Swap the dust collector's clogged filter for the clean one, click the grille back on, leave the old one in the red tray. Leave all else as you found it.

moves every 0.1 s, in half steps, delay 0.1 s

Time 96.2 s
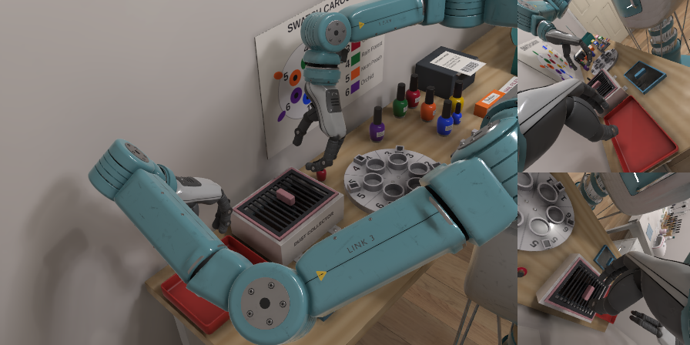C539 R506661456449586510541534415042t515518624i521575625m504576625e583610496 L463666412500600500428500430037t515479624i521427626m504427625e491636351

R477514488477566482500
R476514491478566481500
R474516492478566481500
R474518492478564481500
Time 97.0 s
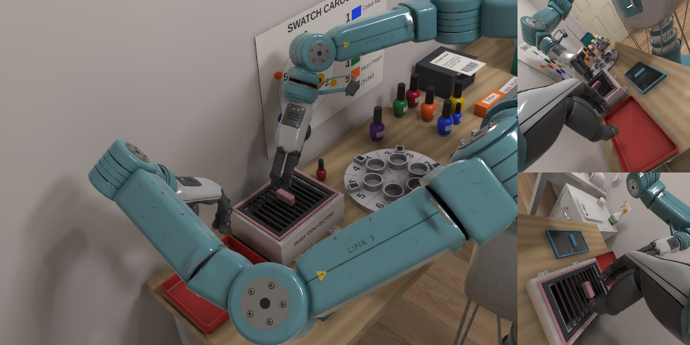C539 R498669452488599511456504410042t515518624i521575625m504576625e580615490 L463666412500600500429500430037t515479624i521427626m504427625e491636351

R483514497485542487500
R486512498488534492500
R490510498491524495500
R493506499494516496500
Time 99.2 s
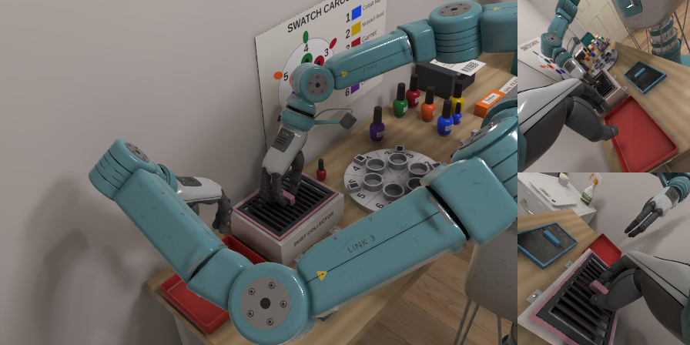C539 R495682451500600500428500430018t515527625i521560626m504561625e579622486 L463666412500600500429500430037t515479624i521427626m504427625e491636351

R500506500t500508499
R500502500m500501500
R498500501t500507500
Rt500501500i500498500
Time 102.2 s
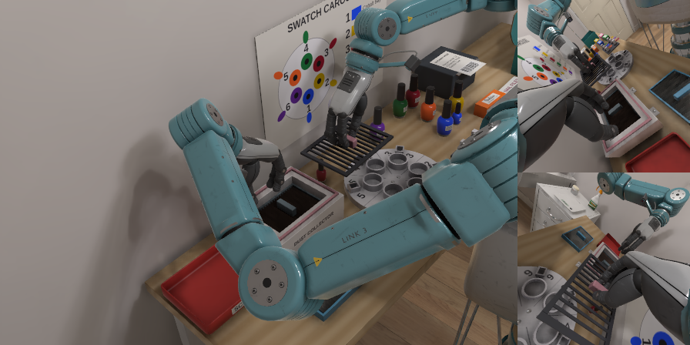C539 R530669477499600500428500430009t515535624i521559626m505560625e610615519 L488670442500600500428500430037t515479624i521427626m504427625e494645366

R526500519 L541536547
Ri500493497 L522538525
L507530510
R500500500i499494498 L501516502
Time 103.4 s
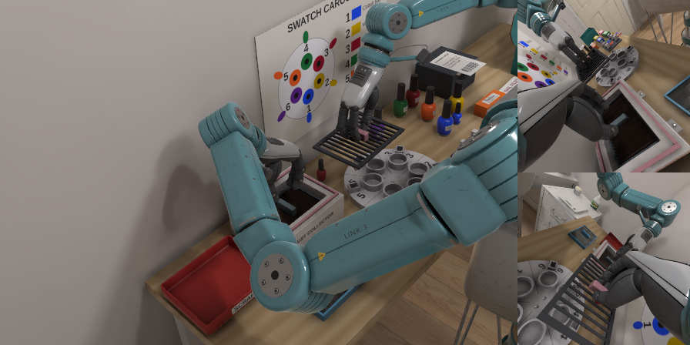C539 R535669480500600500428500430010t515535624i521559625m505560625e617615522 L495680451500600500429500430032t515476624i521430626m504429625e497651372

L501530502t500495500i500506500m500505500
L501530502t500496500i500506500m500505500
L500528500t500496500i500506500m500505500
L500522500t500496500i500506500m500505500
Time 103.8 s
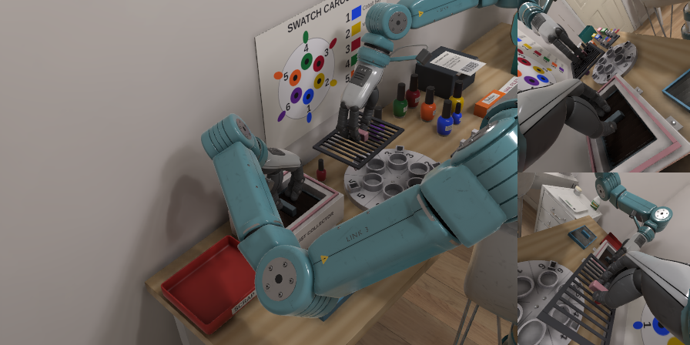C539 R535669480500600500429500430010t515535624i521559625m505560625e617615522 L495686451500600500428500430020t516471624i521437626m504435625e499653372

L500516500t500496500i500506500m500505500
Lt499496500i500505500m500505500
Lt499495500m500505500
Lt500495500
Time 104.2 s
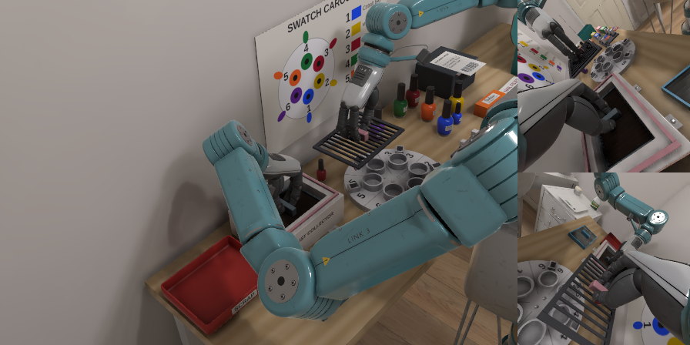C539 R535669480500600500429500430010t515535624i521559625m505560625e617615522 L495688451500600500429500430011t515468625i521442626m504441626e499653372

Lt500497499i500504499m500501499
Lt501493497i500507497m500501498
Lt501486495i499511496m500504498
Lt502478492i499516494m500507497
L499498498t502477491i499517493m500507497
Lt503476491i498517493m500507497
hold
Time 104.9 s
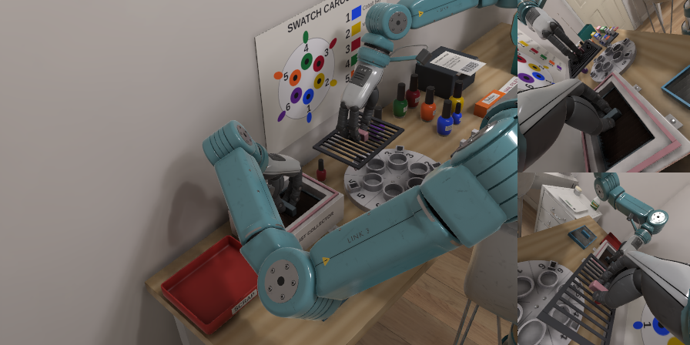C539 R535669480500600500429500430010t515535624i521559625m505560625e617615522 L495688451500600500429500430007t516465624i523444626m504443625e499653372

L499494498i497517492
L498486501
L498476501
L498462501
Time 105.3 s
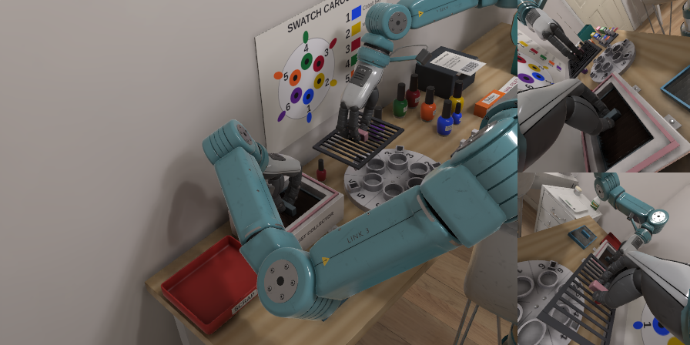C539 R534669480500600500429500430010t515535624i521559625m505560625e617615522 L495687451501600500428500430007t514465624i517444625m504443625e499653372

L498450501
L497432499
L495420498
L479430479
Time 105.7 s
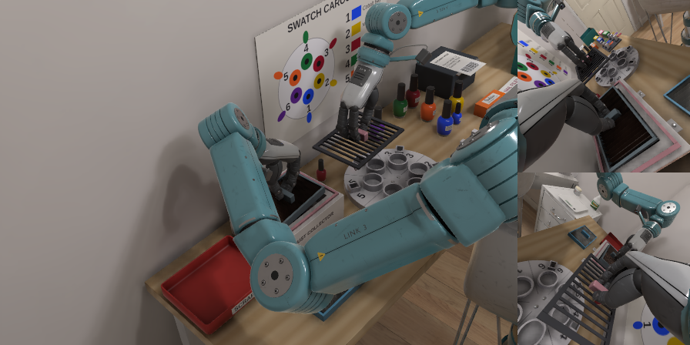C539 R534669480500600500429500430010t515535624i521559625m505560625e617615522 L495676451500600500428500430007t515465624i517444625m504444625e497651372

L455466448t502476490i503517493
L434492426
L428502418
L428502416
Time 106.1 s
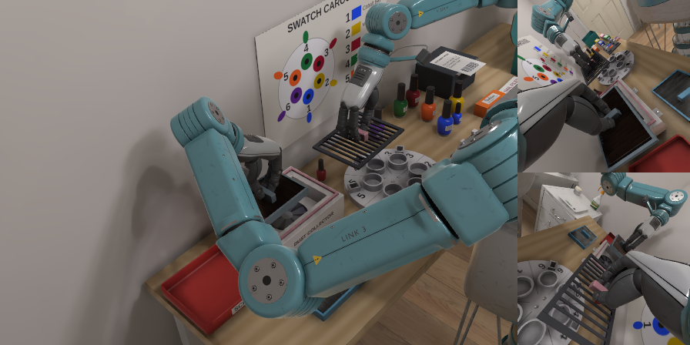C539 R534669480500600500429500430010t515535624i521559625m505560625e617615522 L485669439500600500429500430007t515465624i521444625m504443625e494645367

L428504418
L429510420
L430520422
L444538438
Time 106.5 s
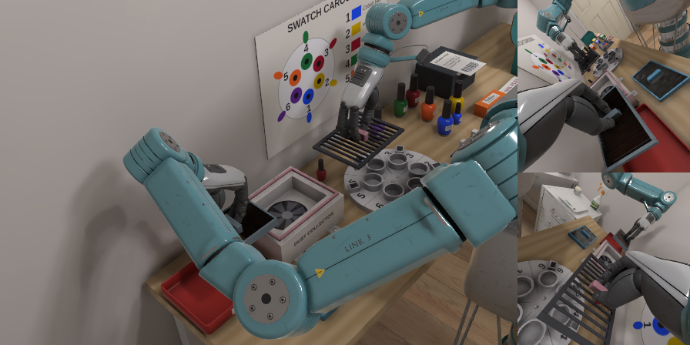C539 R535669480500600500429500430010t515535624i521559625m505560625e617615522 L469671422501600501429501430007t515465624i521444625m504443625e492641356

L466558463
L486560484
L498546495
L500524500
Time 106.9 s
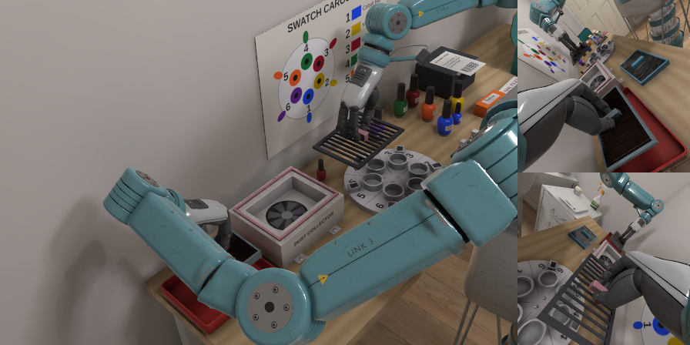C539 R535669480500600500428500430010t515535624i521559625m505560625e617615522 L463682415501600500429501430007t515465624i521444625m504443625e493642353

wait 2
L500500500
hold
Lt502478491i499515494
L499506498t501480493i499514495m501505498
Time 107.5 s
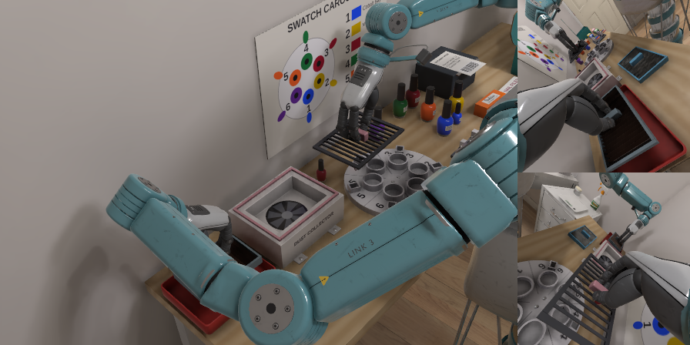C539 R535669480500600500429500430010t515535624i521559625m505560625e617615522 L463684415500600500429500430007t515465624i521444625m504443625e494643353

L498514496t501482493i499512495
Rt502508498 L497528497t501484494i499512495m500505498
L497538499t501485495i499511496m500505498
L500536500i499510496
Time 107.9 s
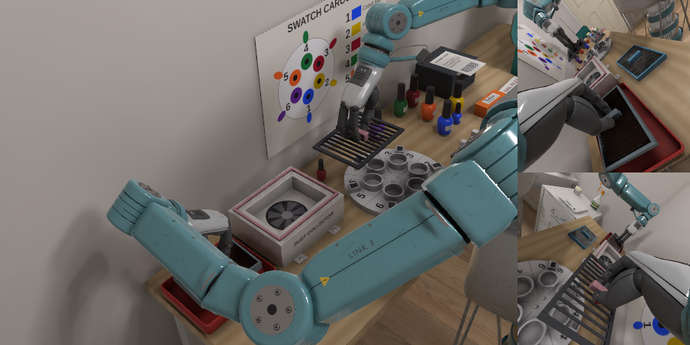C539 R535669480500600500429500430010t515535624i521559625m505560625e617615522 L462687415500600500429500430007t515465624i521444626m504442625e494643354

L502528499t501485495m500504498
L500522500t501486495
L500516500
L500508500
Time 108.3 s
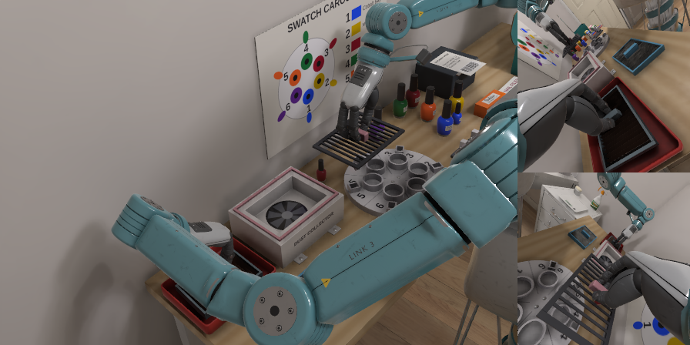C539 R535669480500600500429500430010t516534624i521559625m505560625e617615522 L462694415500600500429500430007t515466624i521444626m504443625e495646355

Li500509497m500503499
Lt501486496
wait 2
L500512500t501493498i499505498m500502499
Lt500500499i499500500m500501500
Lt500501500i500499500m500499500
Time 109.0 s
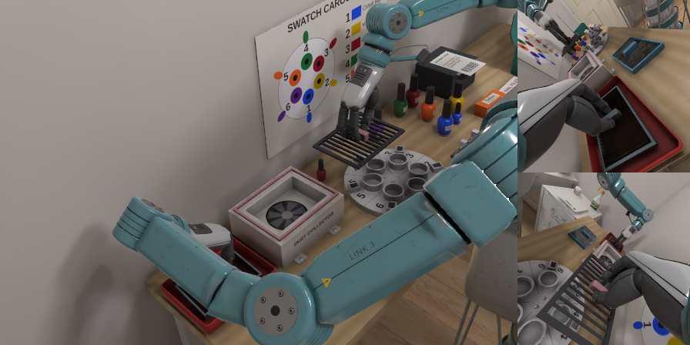C539 R535669480500600500429500430010t516534624i521559625m505560625e617615522 L462694415500600500429500430008t515466624i522444626m504443625e495646355

L499508498t500501500i500498500m500498500
L499506498t500502500i500496500m500497500
L499502498t500503500i500496500m500497500
L500492500t500510500i500487500m500492500
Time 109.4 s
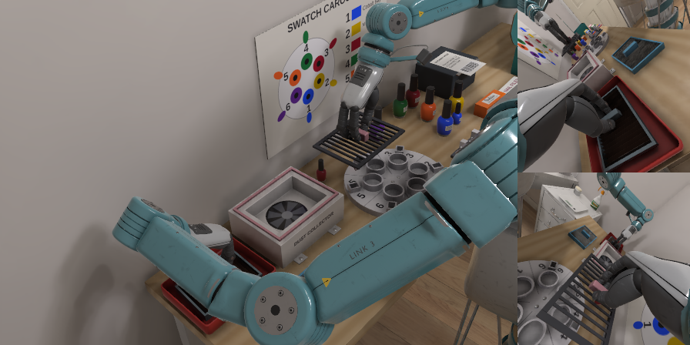C539 R535669480500600500428500430010t516534624i521559625m505560625e617615522 L462694415500600500429500430011t515468624i521443625m504440625e495646355

L500476500t500516500i500480500m500488500
Rt500508498i500493498 L500448500t500511500i500486500
L505426498t500504500i500495500
L528422499
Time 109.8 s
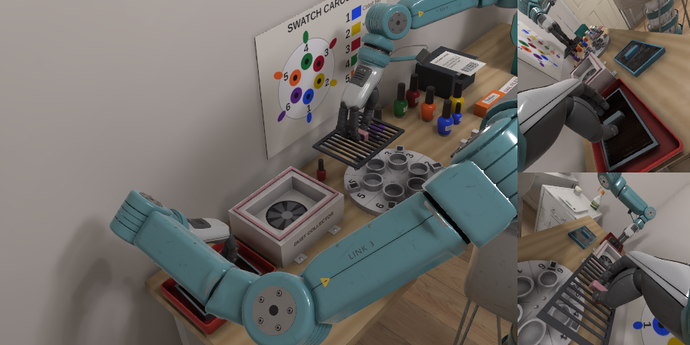C539 R535669480500600500429500430010t516534624i521559625m505560625e617615522 L462689415500600500428500430038t515480624i521426625m504430625e495644354

L556432497t500498500m500499500
L585460495i500501500e515490441
L604486493
L615502492
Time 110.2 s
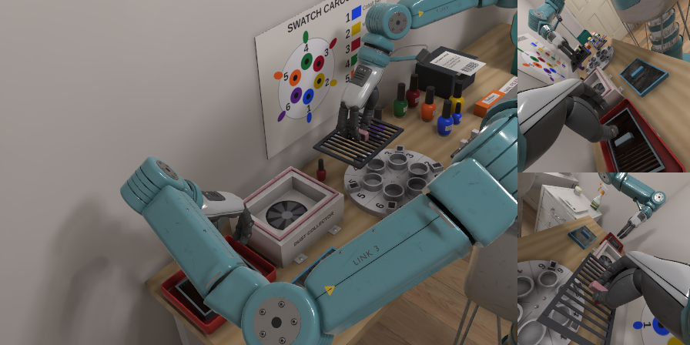C539 R535669480500600500429500430010t515534624i522558625m505560625e617615522 L476675414499600500429499430037t515479624i521427625m504427625e497641342

L616504494
L614504495
L609508495
L592528496
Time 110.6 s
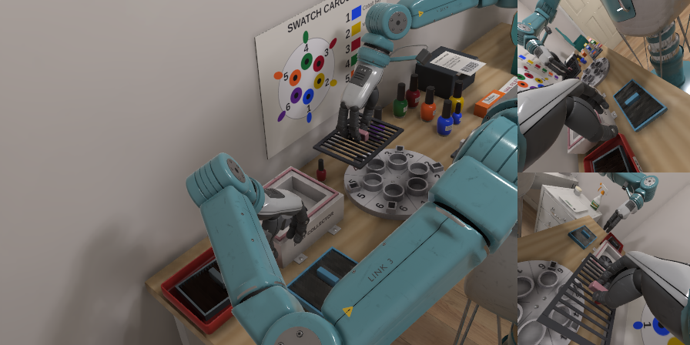C539 R535669480500600500429500430010t515534624i522558625m505560625e617615522 L497676412499600500429499430037t515479624i521427625m504427625e501640333

L566544497
L536544497
L513534499
L502518499
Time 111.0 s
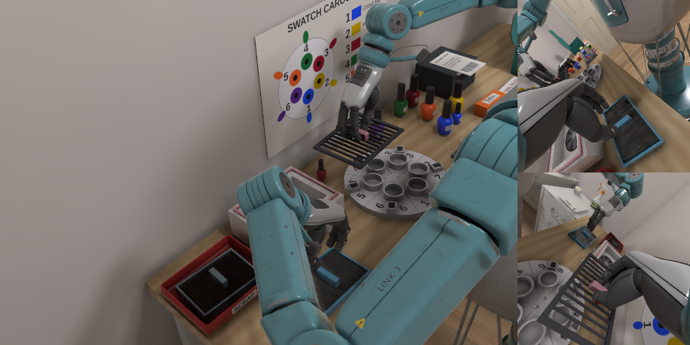C539 R535669480500600500429500430010t515534624i522558625m505560625e617615522 L512684412500600500429500430037t515479624i521427625m504427625e506642328

Rt502509497
hold
hold
L500510500t500496500i500505500m500505500
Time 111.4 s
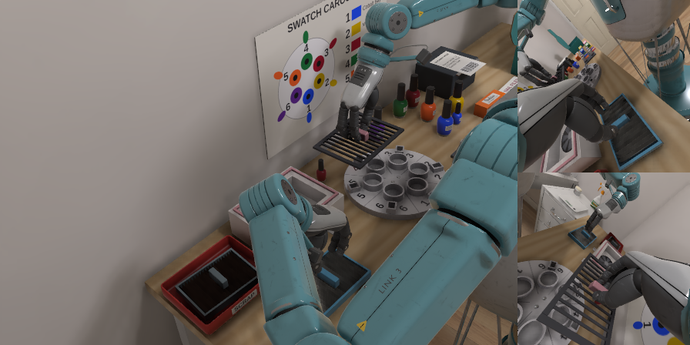C539 R535669480500600500429500430010t516534624i522558626m505560625e617615522 L512685411500600500429500430037t515479624i521427625m504427625e506643328

L501520502
L501528502i500505500m500505500
L500530500t500497500i500505500m500505500
L499530498t500497500i500505500m500505500
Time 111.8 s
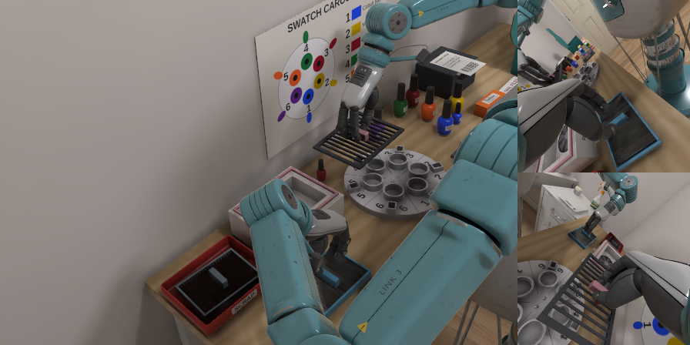C539 R535669480500600500429500430010t516534624i522558626m505560625e617615522 L512689412500600500429500430029t515476624i521432625m504432625e507644328

L500526500t500497500i500505500m500505500
L501520502t500497500i500505500m500505500
L498516501t500496500i500505500m500505500
Li500505500m500505500
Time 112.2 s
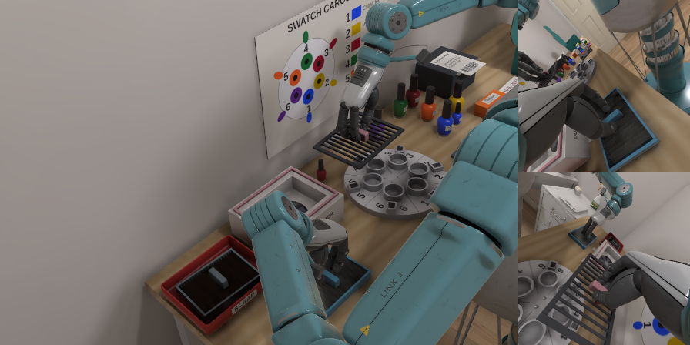C539 R535669480500600500429500430010t516534624i522558626m505560625e617615522 L512694412500600500429500430020t515473624i521438625m504438625e508646329

L500502500t500496500i500505500m500504500
Lt500496500
Lt500496500i500502500
Lt500499500
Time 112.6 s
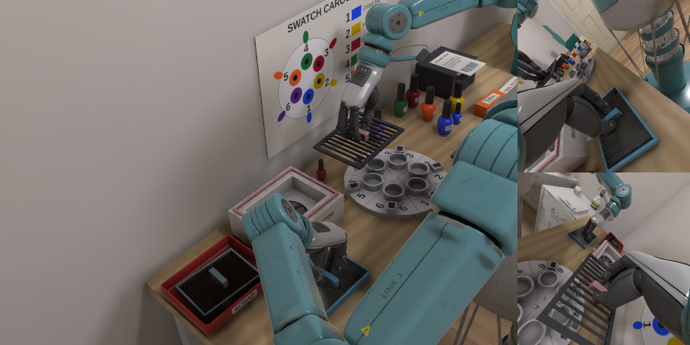C539 R535669480500600500429500430010t516534624i522558626m505560625e617615522 L512695412500600500429500430010t515468624i521443626m504443626e509647329

Lt500496499i500504499m500502499
Lt501491497i499507497m501504498
Lt501489497i499508497
hold
L500498500t501489497i500508498m500505499
L500496500
L500488500i500508497
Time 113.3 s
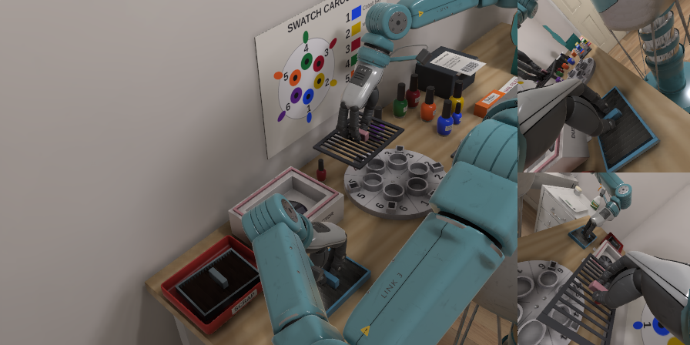C539 R535669480500600500429500430010t516534624i522558626m505560625e617615522 L512695412500600500429500430008t515467624i521445626m504444625e509647329

L500480500
L500466500
L500446500501500502500
L500424504
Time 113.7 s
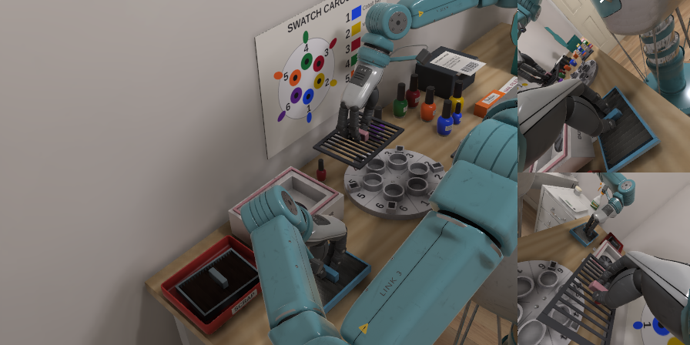C539 R535669480500600500429500430010t516534624i522558626m505560625e617615522 L512690412500600500429500430008t516467624i521445625m504445626e508645328

L496410511499500503500
L486418533499500503500
L473444562
L463472584501500502500
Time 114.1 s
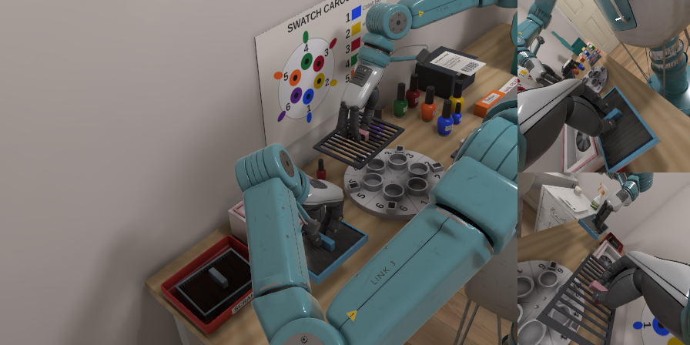C539 R535669480500600500429500430010t516534624i522558626m505560625e617615522 L510673416498600500429498430008t516467624i521445625m504445626e502641332

L459492595
L458500598500500504500
L458502598
L461504590502500504500
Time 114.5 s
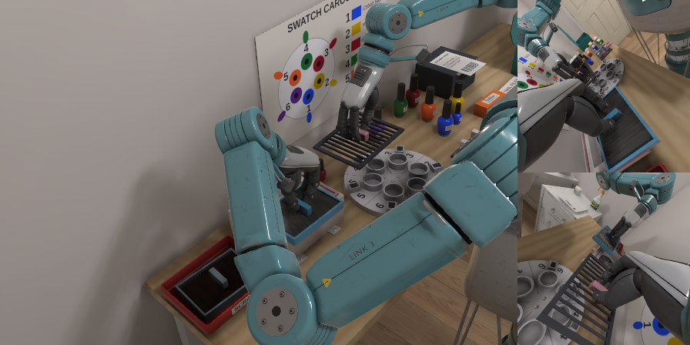C539 R535669480500600500429500430010t516534624i522558626m505560625e617615522 L501671436496600499428497430008t516467624i521445625m504445626e496647354

L466508576
L476512554
L486518528
L495516509
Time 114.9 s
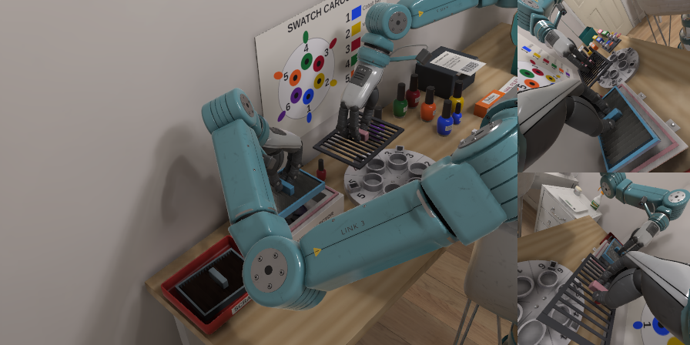C539 R535669480500600500429500430010t516534624i522558626m505560625e617615522 L495673451496600500428497430008t516467624i521445625m504445626e495647372

L500510500501500502500
hold
hold
L500500500
hold
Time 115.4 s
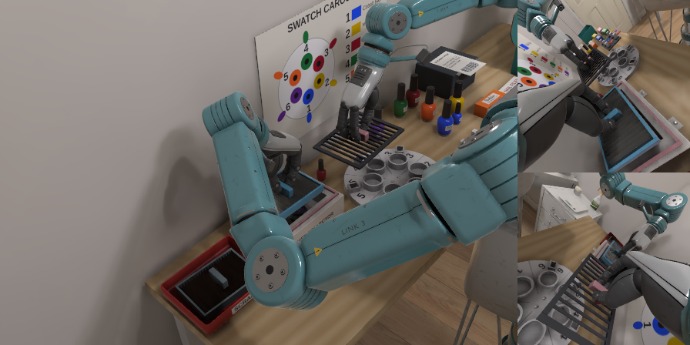C539 R535669480500600500429500430010t516534624i522558626m505560625e617615522 L495675451495600500428496430008t516467624i521445625m504445626e495648372

L501504502
L502510504501500502500
L502514504503500501500
L501512502503500501500
L500512500
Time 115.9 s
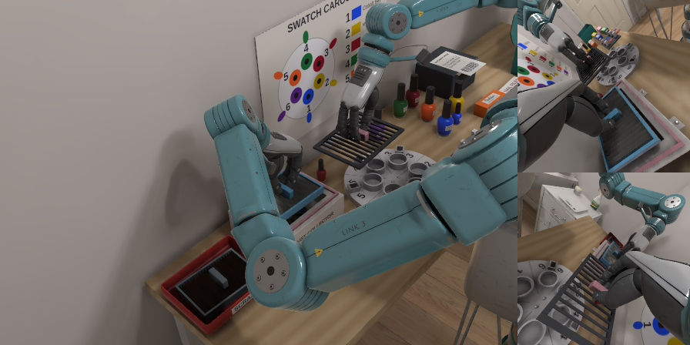C539 R535669480500600500429500430010t516534624i522558626m505560625e617615522 L495676452494600501428497430008t516467624i521445625m504445626e496648372

L502512499
L503508501
L504504500
L506500499
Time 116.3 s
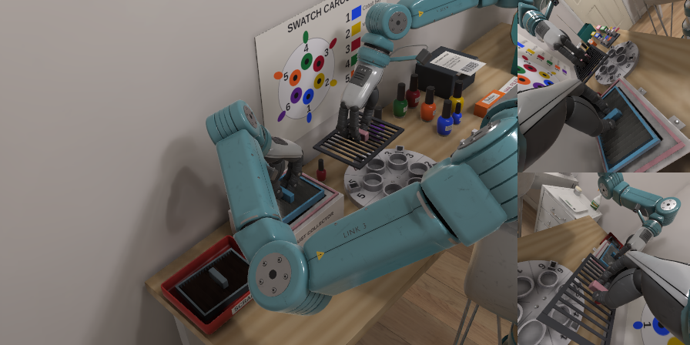C539 R535669480500600500429500430010t516534624i522558626m505560625e617615522 L495679452494600502428497430008t516467624i521445625m504445626e497650371

L506500499
L503502501501500497500
L500504500499500494500
L497504499500500491500
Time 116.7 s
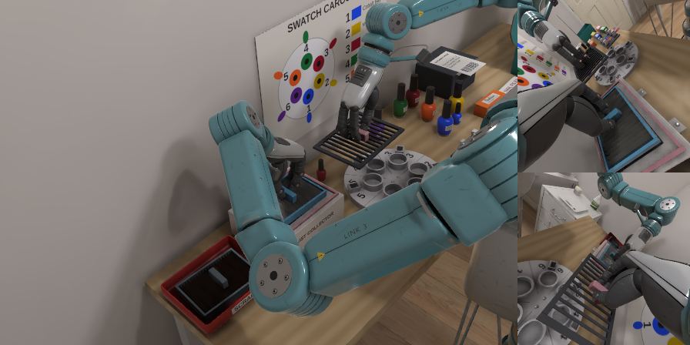C539 R535669480500600500429500430010t516534624i522558626m505560625e617615522 L496679452495600502428498430008t516467624i521445625m504445626e497650371

L496506500501500493500
L496510500500500496500
L498514501
L500520500
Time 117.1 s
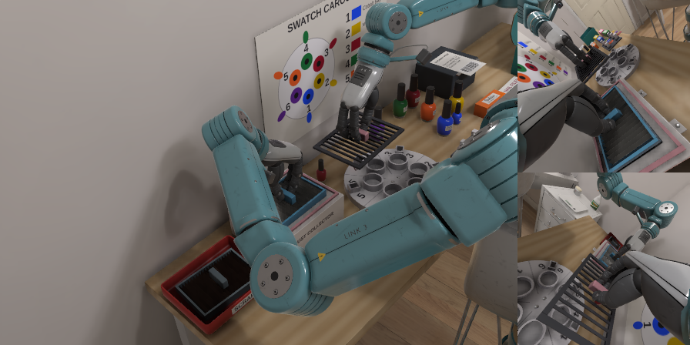C539 R535669480500600500429500430010t516534624i522558626m505560625e617615522 L496680452499600502428501430008t515468624i521445625m504445626e497650371

L500526500i499505498m500503498
L500532500
L500534500
L498534501
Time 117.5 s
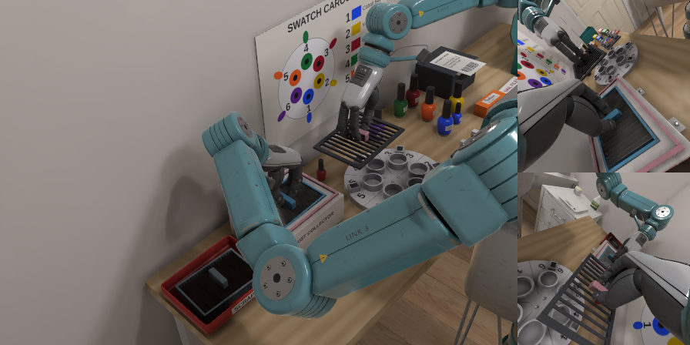C539 R535669480500600500429500430010t516534624i522558626m505560625e617615522 L496684451500600502428501430008t516468624i521446625m504445625e498651371

L498532501
L500528500
L500526500
L500524500i500508497
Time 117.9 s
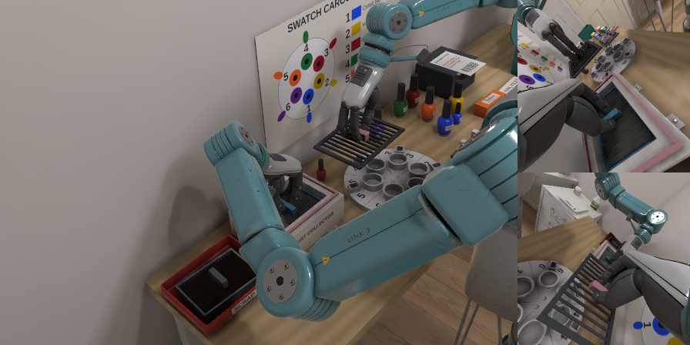C539 R535669480500600500429500430010t516534624i522558626m505560625e617615522 L495688451499600502428501430008t516467624i521445625m504444625e499653371

hold
L500518500
L500510500
L500508500
